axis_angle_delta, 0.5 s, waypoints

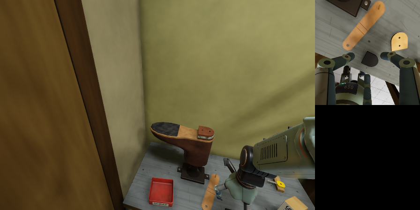R 311 -129 89, 10 -2 -99, -47 -88 -3, 70, tips 0 -43 146, 38 21 146, -38 21 146. Base. Head -9 29. Camera 66 196 668, 86 -14 -49, -16 -99 0

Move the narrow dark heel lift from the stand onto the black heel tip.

position: 8.2 3.7 17.9; rotation: -0.20 -0.98 0.08 22.3; gripper: 7.1; thumb: 0.0 0.0 0.0; index: 0.1 0.0 0.0; middle: 0.0 0.1 0.1
